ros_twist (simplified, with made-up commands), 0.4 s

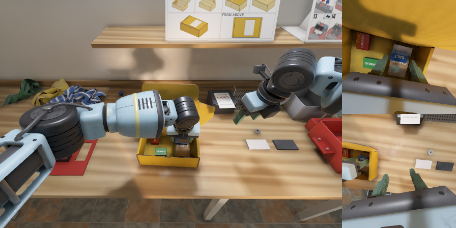R 509 -247 202, 24 7 -97, 31 -95 1, 57. L 525 -43 61, 24 -1 -97, -4 -100 0, 59. Base. Head 0 46. Camera 166 0 571, 70 0 -71, 0 -100 0

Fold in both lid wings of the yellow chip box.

right_twist: {linear: {x: -0.012, y: 0.042, z: 0.041}, angular: {x: 0.00, y: 0.03, z: 0.72}}
right_gripper: {position: 0.057}
left_twist: {linear: {x: -0.003, y: 0.079, z: 0.184}, angular: {x: 0.00, y: 0.01, z: -0.35}}
left_gripper: {position: 0.059}
cmd_vel: {linear: {x: 0.000, y: 0.000}, angular: {z: 0.000}}
head: {pan: 0.00, tilt: 0.00}
